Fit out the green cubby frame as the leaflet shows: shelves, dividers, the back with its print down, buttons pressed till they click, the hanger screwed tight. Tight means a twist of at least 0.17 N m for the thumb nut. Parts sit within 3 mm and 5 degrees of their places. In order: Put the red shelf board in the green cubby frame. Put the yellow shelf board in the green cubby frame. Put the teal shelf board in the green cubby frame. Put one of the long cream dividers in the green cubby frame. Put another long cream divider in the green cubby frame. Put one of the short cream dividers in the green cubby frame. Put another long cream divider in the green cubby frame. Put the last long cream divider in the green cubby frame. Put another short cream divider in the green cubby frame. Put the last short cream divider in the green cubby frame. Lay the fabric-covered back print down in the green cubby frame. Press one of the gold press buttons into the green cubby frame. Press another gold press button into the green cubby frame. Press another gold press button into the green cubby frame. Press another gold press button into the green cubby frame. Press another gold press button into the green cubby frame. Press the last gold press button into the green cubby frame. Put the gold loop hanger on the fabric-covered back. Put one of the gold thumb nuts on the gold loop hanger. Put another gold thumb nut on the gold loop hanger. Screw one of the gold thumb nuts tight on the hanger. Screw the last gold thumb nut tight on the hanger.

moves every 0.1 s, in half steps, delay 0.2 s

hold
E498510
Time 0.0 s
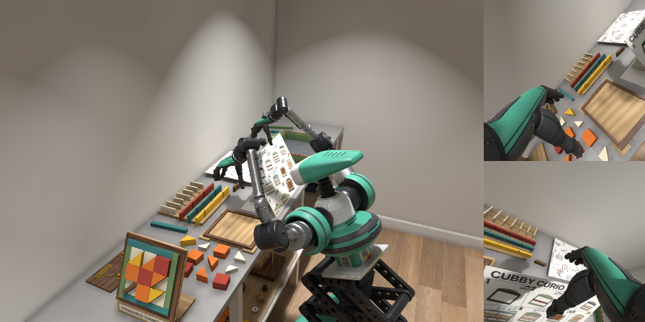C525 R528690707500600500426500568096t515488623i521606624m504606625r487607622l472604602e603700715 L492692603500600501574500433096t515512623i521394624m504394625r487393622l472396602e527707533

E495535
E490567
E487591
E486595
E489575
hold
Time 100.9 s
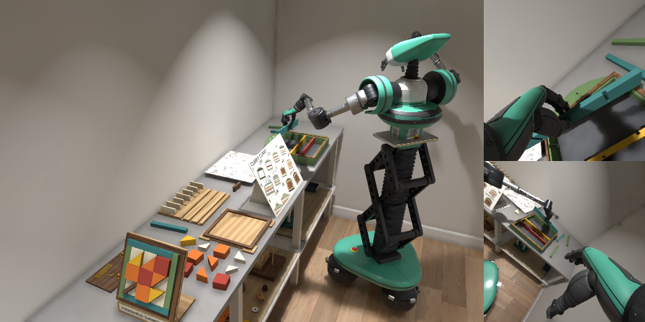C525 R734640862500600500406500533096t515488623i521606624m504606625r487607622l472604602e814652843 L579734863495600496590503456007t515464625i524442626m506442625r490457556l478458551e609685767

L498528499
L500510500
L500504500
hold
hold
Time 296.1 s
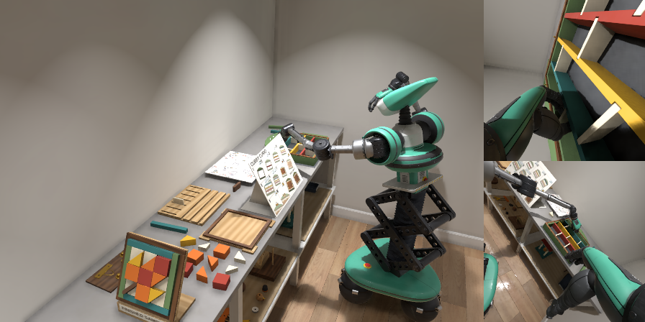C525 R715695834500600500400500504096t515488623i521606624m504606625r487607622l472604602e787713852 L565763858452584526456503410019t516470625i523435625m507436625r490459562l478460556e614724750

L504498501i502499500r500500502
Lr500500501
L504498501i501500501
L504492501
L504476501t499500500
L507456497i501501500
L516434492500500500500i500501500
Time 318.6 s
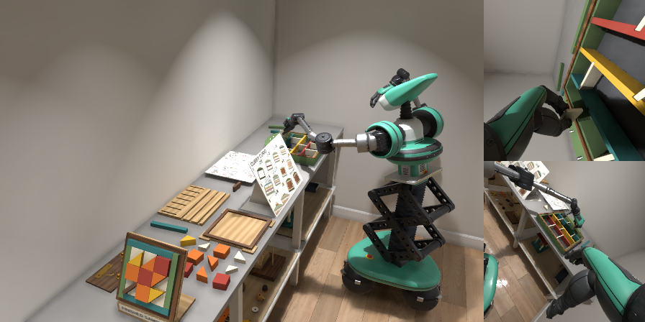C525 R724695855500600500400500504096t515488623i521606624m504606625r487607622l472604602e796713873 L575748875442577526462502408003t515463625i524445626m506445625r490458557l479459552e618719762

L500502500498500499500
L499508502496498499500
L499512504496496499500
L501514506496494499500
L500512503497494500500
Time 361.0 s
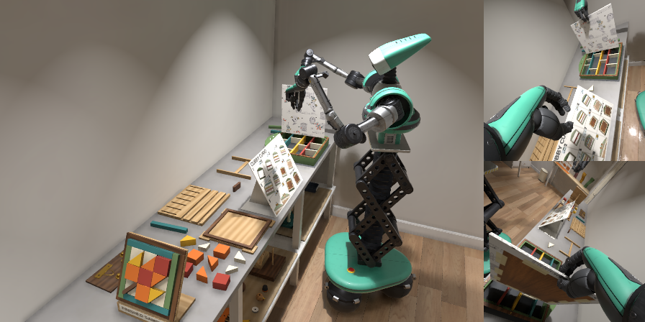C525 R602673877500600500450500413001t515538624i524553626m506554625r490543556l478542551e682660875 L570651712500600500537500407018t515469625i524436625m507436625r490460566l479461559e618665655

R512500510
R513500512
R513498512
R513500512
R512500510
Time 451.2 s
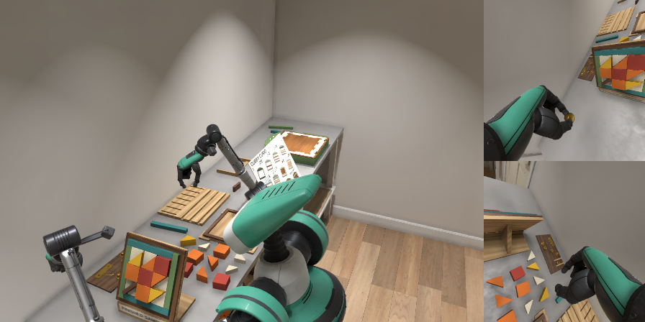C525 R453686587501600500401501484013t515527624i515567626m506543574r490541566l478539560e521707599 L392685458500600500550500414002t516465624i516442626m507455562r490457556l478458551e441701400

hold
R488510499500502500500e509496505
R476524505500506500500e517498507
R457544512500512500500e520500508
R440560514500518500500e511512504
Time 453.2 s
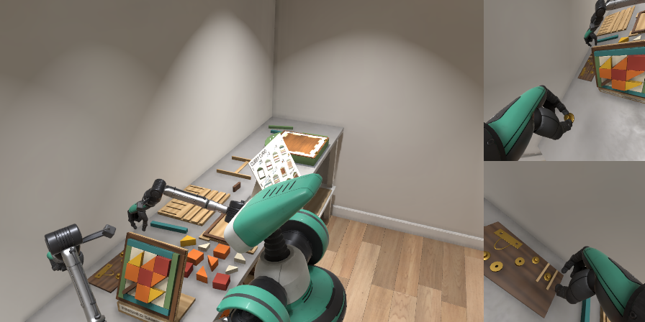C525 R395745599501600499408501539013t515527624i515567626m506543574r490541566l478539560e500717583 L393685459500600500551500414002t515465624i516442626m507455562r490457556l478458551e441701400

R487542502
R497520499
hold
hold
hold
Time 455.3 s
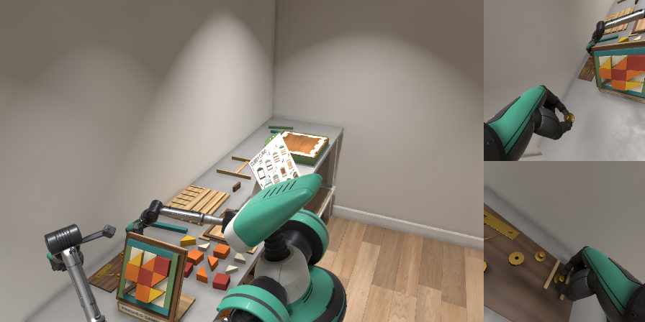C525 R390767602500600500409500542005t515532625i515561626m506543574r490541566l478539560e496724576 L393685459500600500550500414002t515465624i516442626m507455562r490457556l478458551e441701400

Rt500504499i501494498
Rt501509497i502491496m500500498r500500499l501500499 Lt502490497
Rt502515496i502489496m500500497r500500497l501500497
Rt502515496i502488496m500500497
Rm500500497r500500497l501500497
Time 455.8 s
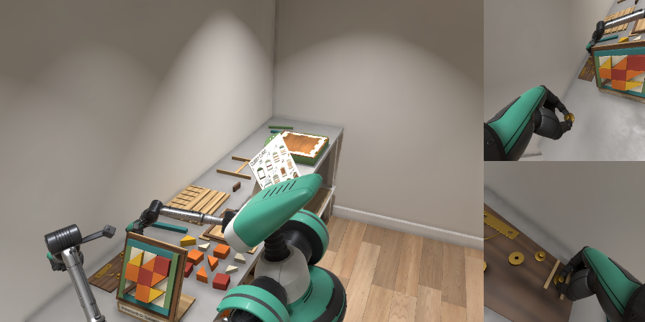C525 R391767602500600500409500542003t515532625i516556626m506543573r490541565l479539559e496724576 L393685459500600500550500414002t515465624i516442626m507455562r490457556l478458551e441701400

Rm500500497r500500497
Rm500500497l500500498
Rm500500497r500500497l500500498
hold
R500496500t502513496m500500497r500501497l500501498
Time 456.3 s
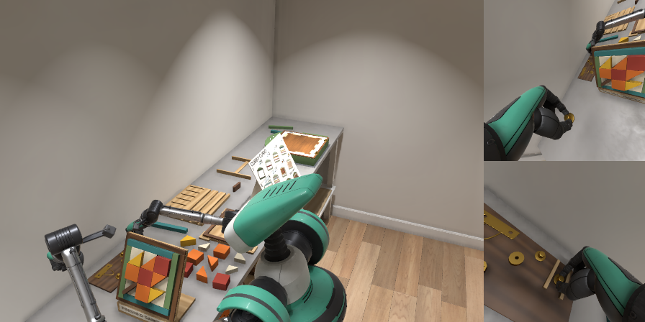C525 R391767602500600500409500542002t515533625i516556626m506544568r490540560l479539554e496724576 L393685459500600500550500414002t515466624i516442626m507455562r490457556l478458551e441701400

R500488500
R502470499m500500497r500501498l500501498
R506448499
R520434495
R541432489m500501499r499501499l500501499
R568438485499500498500e557510559
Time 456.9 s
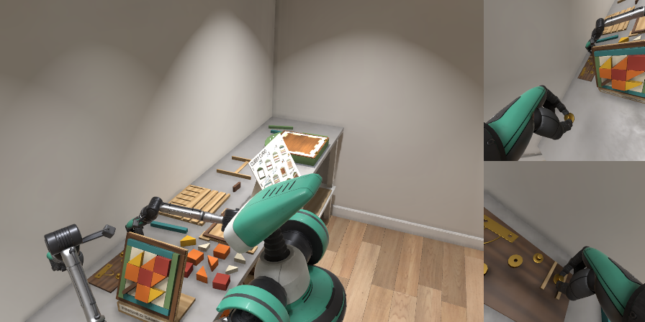C525 R391761602500600500409500542002t515533625i516557626m506544564r490541557l479541552e496722577 L393685459500600500550500414002t515466624i516442626m507455562r490457556l478458551e441701400

R589448481
R600454478
R603456474
R605458473
R605464473498500496500
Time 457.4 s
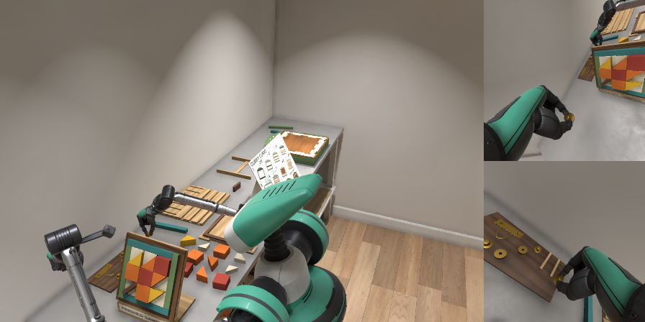C525 R408747598499600501410499543002t515533625i516557626m506545563r490542556l478542551e511725590 L393685459500600500550500414002t515466624i516442626m507455562r490457556l478458551e441701400

R608472474
R609478474e583494533
R609484474
R606484475
R588488480
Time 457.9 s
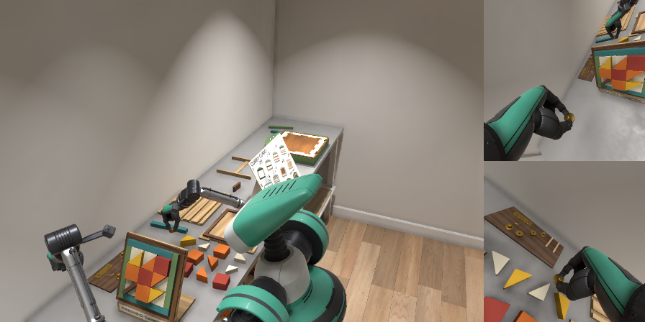C525 R434738592499600501410499543002t515533625i516557626m506545563r490542556l478542551e531727600 L393685459500600500550500414002t515466624i516442626m507455562r490457556l478458551e441701400

R562492486
R535496490
R515498495
hold
hold
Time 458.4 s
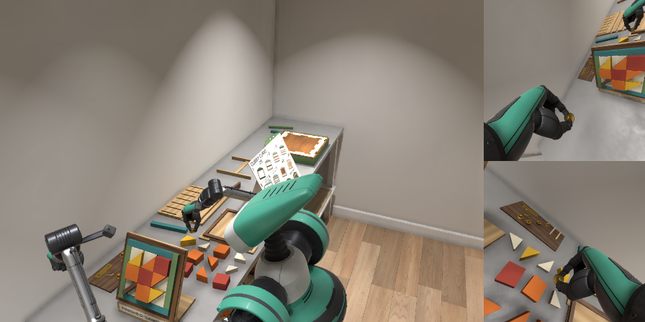C525 R453735587500600500410499543002t515533625i516557626m506545563r490542556l478542551e547724604 L393685459500600500550500414002t515466624i516442626m507455562r490457556l478458551e441701400

R500498500
R502492499500502500500 L502492499
R502480499e500488496 L504480498e499488507
R502468499e500478491 L504466498501500502500e503476510
R502456499501500502500e504464489 L505456497e508462507
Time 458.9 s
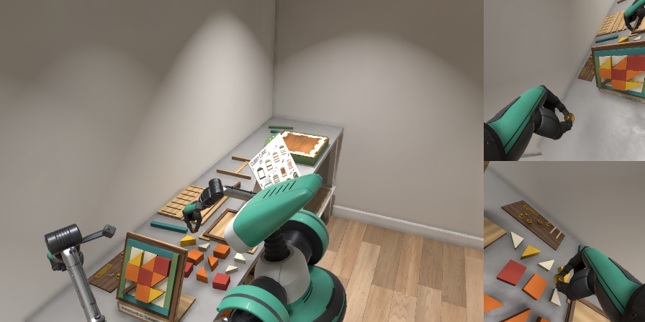C525 R454735587500600500410500543002t515533625i516557626m506545563r490542556l478542551e547724605 L393685459500600500550500414002t515466624i516442626m507455562r490457556l478458551e441700400

R504452498e501462488 L505452497e507456510
R502444499e498460487 L502444499e507450514
R500442500e498456487 L500444500e507446514
R500446500e501454488 L500448500e509446509
R500452500e504454489 L500452500e510450506
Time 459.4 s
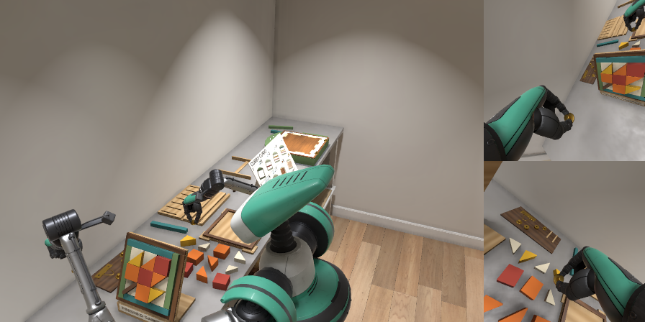C525 R454723587499600500410499543002t515533625i516557626m506545563r490542556l478542551e547716602 L394673459499600500550501414002t515466624i516442626m507455562r490457556l478458551e442691403

R499456498e504456489 L500454500e509452505
R500456500e504458489 L500454500e509452505
R500456500e504458489 L500454500e509452505
R500454500e502456490 L500454500e509452505
R500456500e505456491 L500456500e508454503
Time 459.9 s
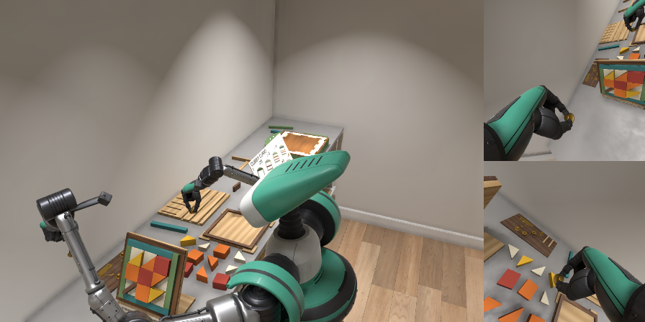C525 R454711587500600500410500544002t515533625i516557626m506545563r490542556l478542551e547704599 L394660459499600500551500414002t515466624i516442626m507455562r490457556l478458551e444678406

R500456500e503458492 L498458501e509456505
R500458500e503460492 L498460501e507456505
R500460500e503460492 L498458501e507456505
R500458500e503460492 L500458500e506456504
R500458500e500460491 L500458500e506456504
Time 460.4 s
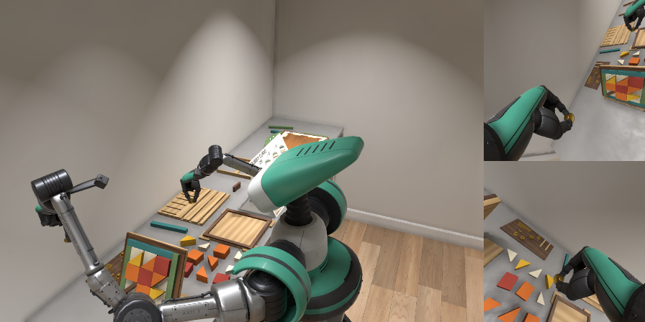C525 R454699587500600500410500544002t515533625i516557626m506545563r490542556l478542551e548693597 L393649459499600500550500414002t515466624i516442626m507455562r490457556l478458551e446666407

R500458500e500460491 L500458500e505456506
R500458500e500458491 L500458500e505456506
R500456500e500458491 L498456501t500491497i502512495e505454506
R500456500e498458492 L498456501e503454507
R500460500e498462492 L498458501e503456507
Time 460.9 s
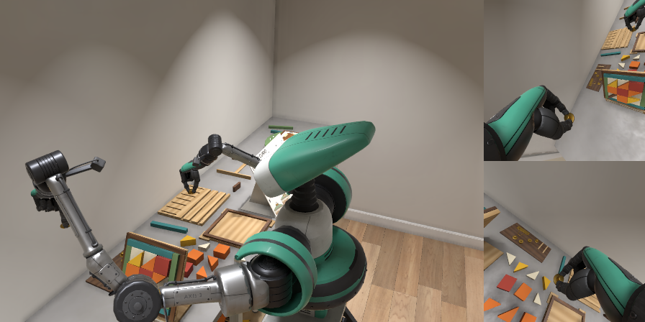C525 R454689587500600500410500544002t515533625i516557626m506545563r490542556l478542551e548683595 L393639459499600500551500414002t515466624i516442626m507455562r490457556l478458551e448654408

R498468501e500466491 L500468500e504466505
R498478501e500476491 L500480500t502489497i502510497e502478504
Re499490494 L500492500499500498500
Rt503513496r500501499
hold
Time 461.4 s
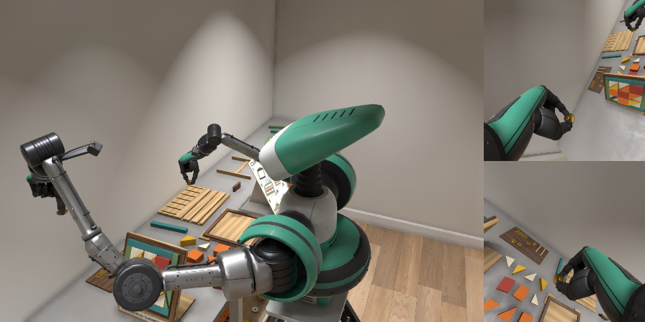C525 R454680587500600500410499544002t515533625i516557626m506545563r490542556l478542551e548674593 L393630459499600500550500414003t514467624i516443625m507455562r490457556l478458551e449645410

R500496500
hold
hold
hold
L500498500 B500498500
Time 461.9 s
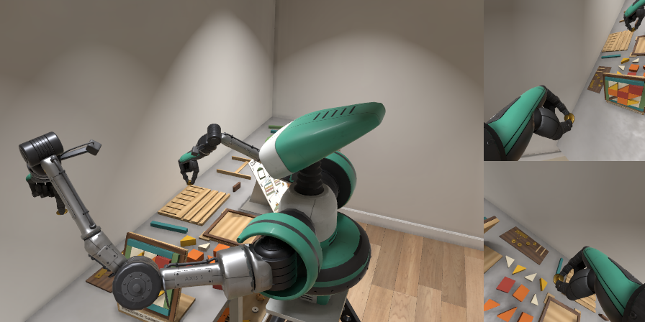C525 R454680587500600500410500544002t517533625i516557626m506545563r490543556l478542551e548674592 L393630459500600500550500414002t515466624i517443625m507455562r490457556l478458551e449645410

B500495500
B500492500
B499489500
B499486500
B499482500
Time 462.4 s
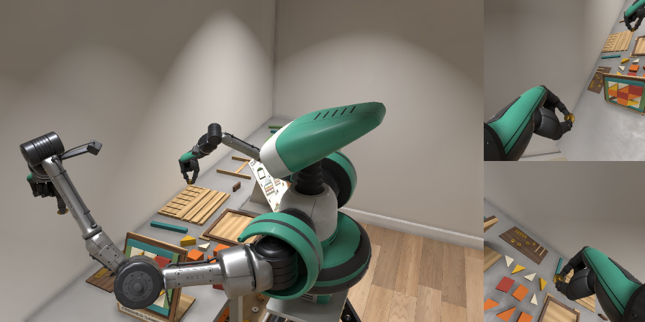C525 R454680588500600500410500544002t517533625i516557626m506545563r490543556l478542551e549674594 L393630460500600500550500414002t515466624i517443625m507455562r490457556l478458551e449645412

B499480500
Lt503489497 B499477500
B499474500
Rt500513496 B498470500
B498468500
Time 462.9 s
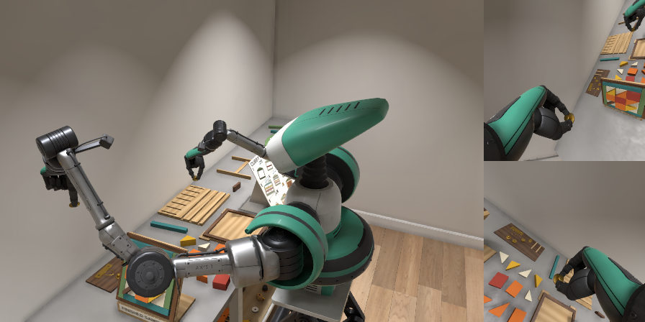C525 R459680596500600500410500544002t517533625i516557626m506545563r490543556l478542551e553674602 L398630468500600500550500414002t515466624i517443625m507455562r490457556l478458551e454645420

B498466500
B498463500
B498460500
B498457500
B498455500
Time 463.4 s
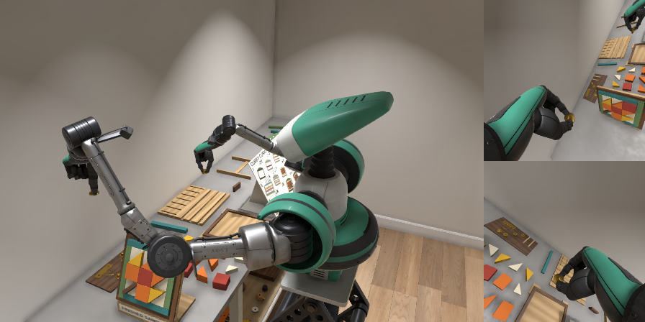C525 R467680611500600500410500544002t515533624i516557626m506545563r490543556l478542551e561674616 L406630483500600500550500414002t516466624i517443625m507455562r490457556l478458551e462645434

B497453500
B497451500
B497449500
B498447500
B497445500
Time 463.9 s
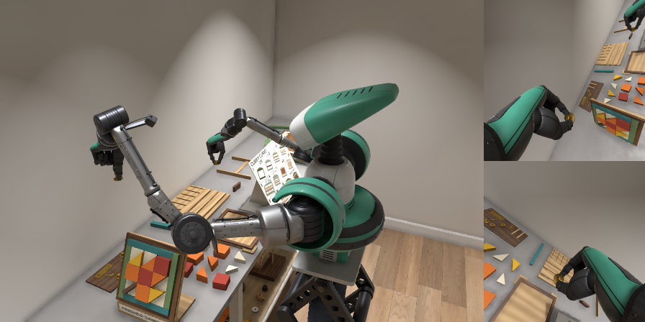C525 R478680631500600500410500544002t515533624i516557626m506545563r490543556l478542551e572674637 L417630503500600500550500414002t516466624i517443625m507455562r490457556l478458551e473645455

R501500502499500498500 B497442500
R501500502 B497441500
B497440500
B497439500
B497437500
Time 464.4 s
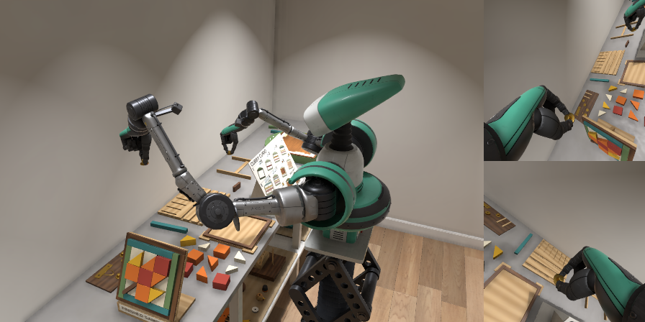C525 R491680656500600500410500544002t515533624i516557626m506545563r490543556l478542551e585674662 L430630528500600500550500414002t516466624i517443625m507455562r490457556l478458551e486645480

B497436500
B496434500
B496434500
B496433500
B497433499
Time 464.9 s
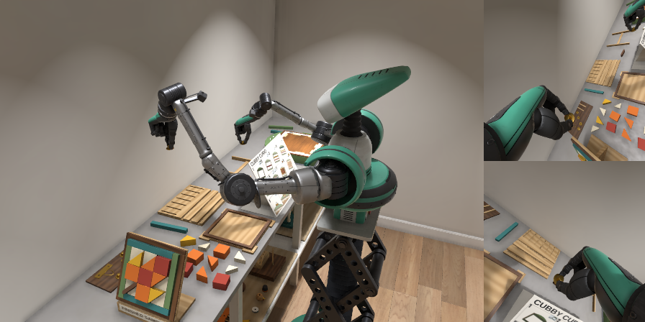C525 R506680685501600500410500544002t515533624i516557626m506545563r490543556l478542551e600674690 L445630557500600500550500414002t516466624i517443625m507455562r490457556l478458551e501645508

B497432500
B496432500
B496431500
B496431500
B497432500
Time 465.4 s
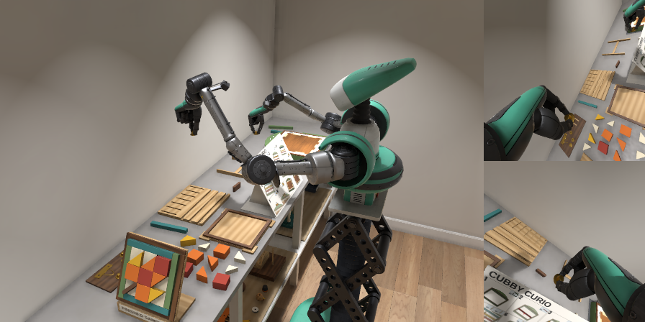C525 R523680715501600500410500544002t515533624i516557626m506545563r490543556l478542551e617674720 L461630587500600500550500414002t516466624i517443625m507455562r490457556l478458551e518645538

B497432500
B497433500
B496433500
B496434500
B496434500
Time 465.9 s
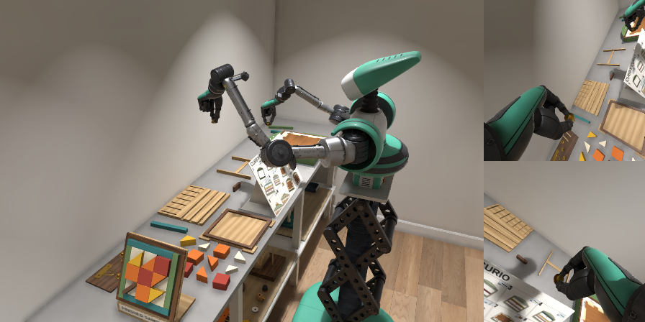C525 R539680746500600500410500544002t515533624i516557626m506545563r490543556l478542551e633674751 L478630618500600500550500414002t516466624i517443625m507455562r490457556l478458551e534645569

B497435500
B497436500
B497438500
B496439500
R501498497 B497441500
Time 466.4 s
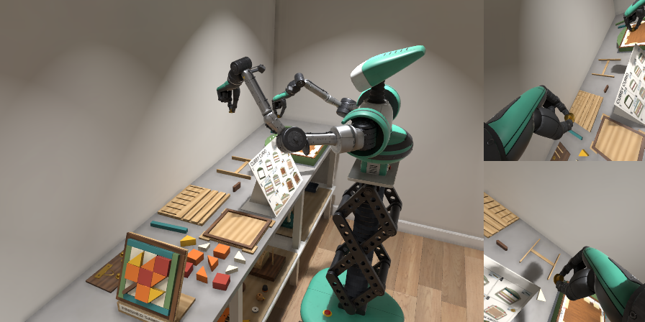C525 R555680775500600500410500544002t515533624i516557626m506545563r490543556l478542551e649674780 L494630647500600500550500414002t516466624i517443625m507455562r490457556l478458551e550645598

B497442500
B497444499
B497445500
B498448500
B498450500
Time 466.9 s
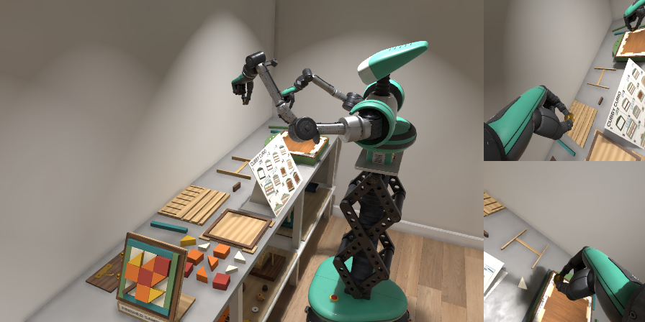C525 R570680801500600500410500544002t515533624i516557626m506545563r490543556l478542551e663674806 L508630673500600500550500414002t516466624i517443625m507455562r490457556l478458551e564645624

B497452500
B497454500
B498456500
B498459500
B498461500
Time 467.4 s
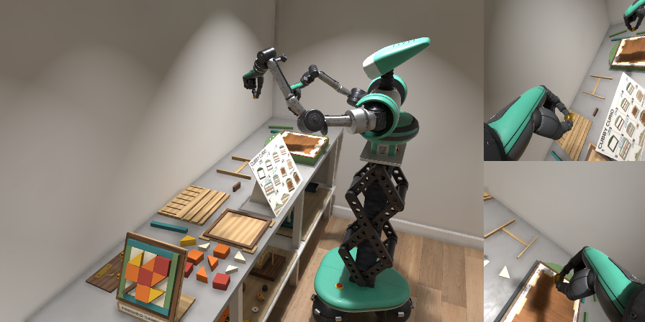C525 R582680824500600500410500544002t515533624i516557626m506545563r490543556l478542551e675674829 L520630696500600500550500414002t516466624i517443625m507455562r490457556l478458551e576645647

B498464500
B498467500
B498470500
B499472500
B499475500
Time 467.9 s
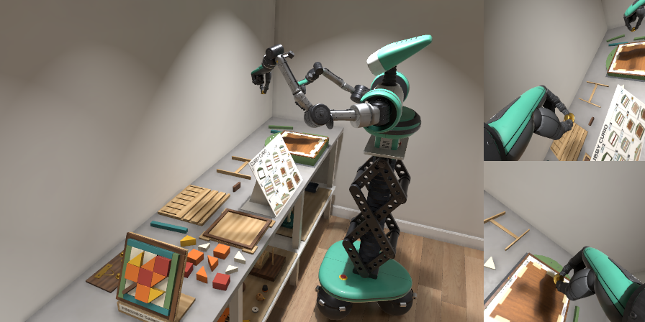C525 R591680841500600500410500544002t515533624i516557626m506545563r490543556l478542551e684674846 L529630713500600499550499414002t516466624i517443625m507455562r490457556l478458551e585645664

B499478500
B499481500
B499484500
B499488500
B500491500
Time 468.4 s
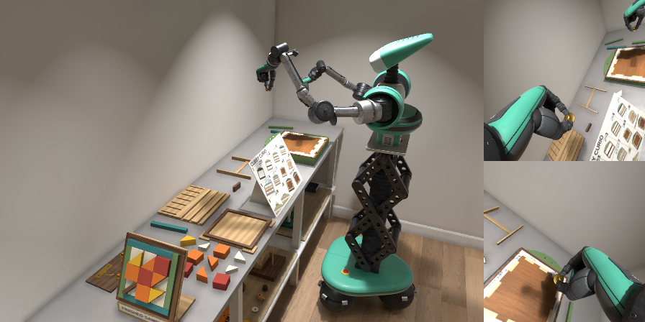C525 R597680852500600500410500544002t515533624i516557626m506545563r490543556l478542551e690674856 L535630724500600499550500414002t516466624i517443625m507455562r490457556l478458551e591645675

B500494500
B500496500
hold
hold
hold
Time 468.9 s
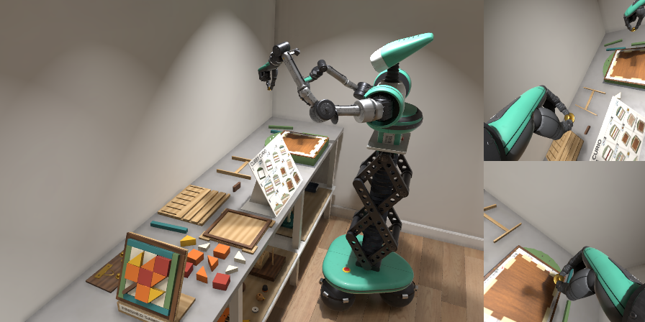C525 R599680855500600500410500544002t515533624i516557626m506545563r490543556l478542551e692674860 L537630728500600500550500414002t516466624i517443625m507455562r490457556l478458551e593645678

L505510506e501506493
L510526520500498500500e504512480
L519548540
L526564554500496500500
L530580566500496500500
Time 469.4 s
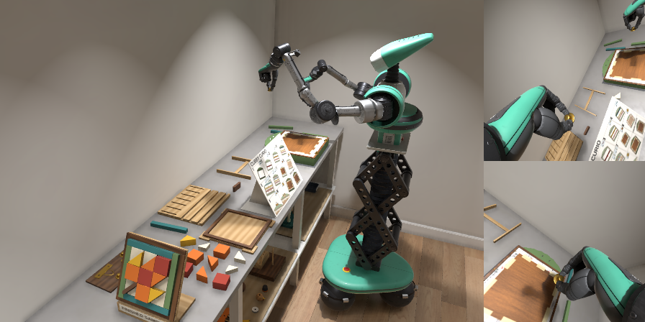C525 R599680855500600500410500544002t515533624i516557626m506545563r490543556l478542551e692674860 L538632729500600499551499414002t516466624i517443625m507455562r490457556l478458551e594646677

L531584567502496499500
L531586569502496499500
L533586568502494499500
L533586568
L533584568500496500500
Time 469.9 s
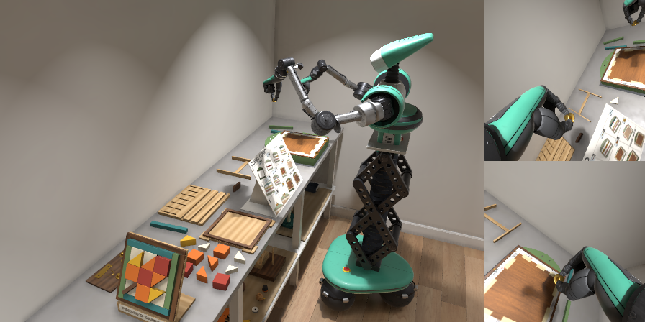C525 R599680855500600500410500544002t515533624i516557626m506545563r490543556l478542551e692674860 L545651745500600500554500416002t516466624i517443625m507455562r490457556l478458551e595659675

L531584569500496500500
L531586569500494500500
L533586568
L533586568500496500500
L533584568503496501500
